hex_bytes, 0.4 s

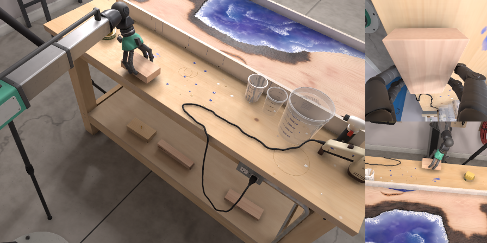R -110 902 1008, 33 91 -26, 62 0 79, 83, tips 19 -49 147, 18 50 147, -18 49 147, -18 -50 147. Camera 1870, 7 79 61, 100 -9 0

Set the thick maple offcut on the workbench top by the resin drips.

B0BADD686800800800747800800800800800800800800800800800800
